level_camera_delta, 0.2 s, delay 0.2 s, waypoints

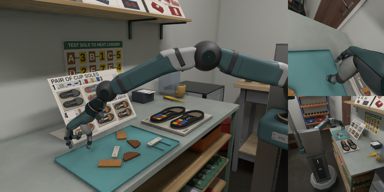R -244 381 728, 1 100 2, -100 1 6, 34, tips 15 13 124, 15 81 125, 6 44 74. Base. Camera 422, 0 25 97, 100 0 0

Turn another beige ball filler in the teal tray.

R501499501500500500499t499501500i500500500m501500500 B407500500
